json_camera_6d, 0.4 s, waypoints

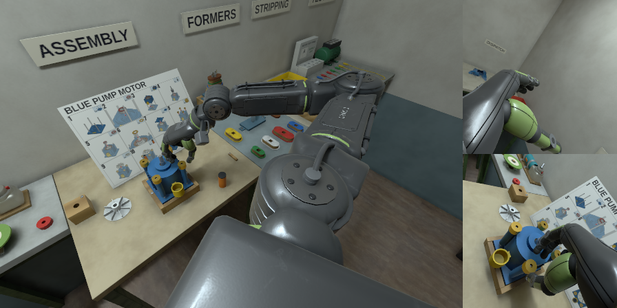R -151 14 601, -7 69 72, -99 -12 1, 32, tips 14 23 124, 24 70 125, 6 70 125, -10 40 66, -21 39 59. L -516 153 -143, -75 -35 56, 66 -29 70, 96, tips 15 12 123, 21 -106 124, 4 -106 125, -13 -107 122, -28 -104 102. Base. Head -65 45. Camera 1418, 0 -70 -71
{"right": {"position": [-0.151, 0.014, 0.601], "rotation": [-0.092, 0.711, -0.697, -0.993, -0.118, 0.011], "gripper": 0.032, "thumb": [0.014, 0.023, 0.124], "index": [0.024, 0.070, 0.125], "middle": [0.006, 0.070, 0.125], "ring": [-0.010, 0.040, 0.066], "little": [-0.021, 0.039, 0.059]}, "left": {"position": [-0.516, 0.153, -0.143], "rotation": [0.078, -0.892, -0.445, 0.658, -0.290, 0.695], "gripper": 0.096, "thumb": [0.015, 0.012, 0.123], "index": [0.021, -0.106, 0.124], "middle": [0.004, -0.106, 0.125], "ring": [-0.013, -0.107, 0.122], "little": [-0.028, -0.104, 0.102]}, "base": [0.000, 0.000, 0.000], "head": [-1.131, 0.792]}

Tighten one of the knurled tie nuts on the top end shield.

{"right": {"position": [-0.162, -0.016, 0.589], "rotation": [0.151, 0.706, -0.692, -0.986, 0.061, -0.154], "gripper": 0.028, "thumb": [0.015, 0.024, 0.125], "index": [0.024, 0.069, 0.125], "middle": [0.007, 0.070, 0.126], "ring": [-0.010, 0.040, 0.067], "little": [-0.021, 0.040, 0.059]}, "left": {"position": [-0.515, 0.153, -0.143], "rotation": [0.078, -0.892, -0.446, 0.658, -0.290, 0.695], "gripper": 0.096, "thumb": [0.015, 0.012, 0.123], "index": [0.021, -0.106, 0.124], "middle": [0.004, -0.106, 0.125], "ring": [-0.013, -0.107, 0.122], "little": [-0.028, -0.104, 0.102]}, "base": [0.000, 0.000, 0.000], "head": [-1.131, 0.792]}
